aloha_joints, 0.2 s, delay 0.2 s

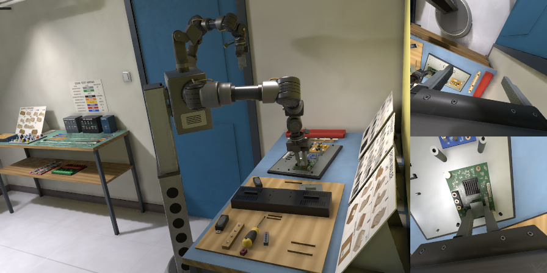R joints 90 26 -122 96 -56 -10 -68, 539 -229 54, 13 -2 -99, 72 -69 10, 24. L joints 156 32 -130 109 -77 51 128, 430 289 510, 0 0 -100, 44 90 0, 110. Torso joints 813. Base. Camera -96 -1688 738, 11 95 -30, 98 -16 -15
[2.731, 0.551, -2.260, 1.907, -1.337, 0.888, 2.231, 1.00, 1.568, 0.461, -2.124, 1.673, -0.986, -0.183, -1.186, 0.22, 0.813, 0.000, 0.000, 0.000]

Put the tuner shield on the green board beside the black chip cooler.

[2.731, 0.551, -2.261, 1.907, -1.337, 0.888, 2.230, 1.00, 1.555, 0.454, -2.126, 1.649, -0.977, -0.182, -1.199, 0.11, 0.813, 0.000, 0.000, 0.000]
